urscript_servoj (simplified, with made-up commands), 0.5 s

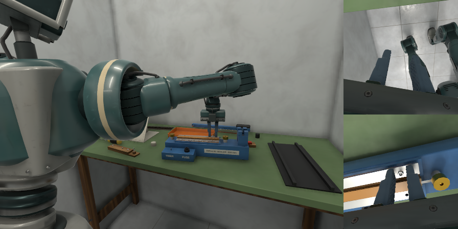R joints 101 61 -113 79 -82 78 21, 504 -427 90, 1 0 -100, -8 -100 0, 19. L joints 121 40 -112 125 -71 77 -136, 347 130 185, 0 0 -100, -56 -83 0, 33. Torso joints 360. Base. Camera -320 -404 391, 95 20 -23, 19 -98 -6
right: servoj([1.7608, 1.0642, -1.9724, 1.3839, -1.4347, 1.3530, 0.3705])
right: rq_move(211)
left: servoj([2.1052, 0.6919, -1.9466, 2.1736, -1.2380, 1.3398, -2.3704])
left: rq_move(179)
set_torso([0.360])
set_base([0.000, 0.000, 0.0000])

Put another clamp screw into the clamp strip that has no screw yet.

right: servoj([1.7981, 1.0541, -1.9528, 1.4401, -1.4356, 1.3996, 0.4107])
left: servoj([2.1053, 0.6931, -1.9469, 2.1741, -1.2384, 1.3396, -2.3710])
set_base([0.000, 0.000, -0.0001])
